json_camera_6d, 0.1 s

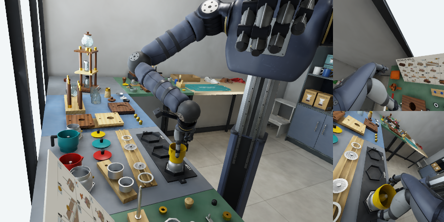R 45 146 862, -11 93 34, 9 -33 94, 78, tips 15 0 124, 24 94 126, 6 94 125, -10 40 66, -21 39 60. L 118 -91 286, -11 93 35, 49 -25 83, 96, tips 15 12 123, 21 -106 124, 4 -106 125, -13 -107 122, -28 -104 102. Base. Camera 538, 11 -93 -35
{"right": {"position": [0.045, 0.146, 0.862], "rotation": [-0.989, -0.137, 0.050, 0.093, -0.335, 0.938], "gripper": 0.078, "thumb": [0.015, 0.000, 0.124], "index": [0.024, 0.094, 0.126], "middle": [0.006, 0.094, 0.125], "ring": [-0.010, 0.040, 0.066], "little": [-0.021, 0.039, 0.060]}, "left": {"position": [0.118, -0.091, 0.286], "rotation": [-0.862, -0.265, 0.433, 0.495, -0.252, 0.832], "gripper": 0.096, "thumb": [0.015, 0.012, 0.123], "index": [0.021, -0.106, 0.124], "middle": [0.004, -0.106, 0.125], "ring": [-0.013, -0.107, 0.122], "little": [-0.028, -0.104, 0.102]}, "base": [0.000, 0.000, 0.000]}

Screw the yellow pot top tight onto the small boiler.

{"right": {"position": [0.045, 0.147, 0.861], "rotation": [-0.989, -0.140, 0.053, 0.097, -0.333, 0.938], "gripper": 0.076, "thumb": [0.015, 0.004, 0.124], "index": [0.024, 0.090, 0.126], "middle": [0.006, 0.090, 0.125], "ring": [-0.010, 0.040, 0.066], "little": [-0.021, 0.039, 0.060]}, "left": {"position": [0.118, -0.091, 0.286], "rotation": [-0.862, -0.265, 0.433, 0.495, -0.252, 0.832], "gripper": 0.096, "thumb": [0.015, 0.012, 0.123], "index": [0.021, -0.106, 0.124], "middle": [0.004, -0.106, 0.125], "ring": [-0.013, -0.107, 0.122], "little": [-0.028, -0.104, 0.102]}, "base": [0.000, 0.000, 0.000]}
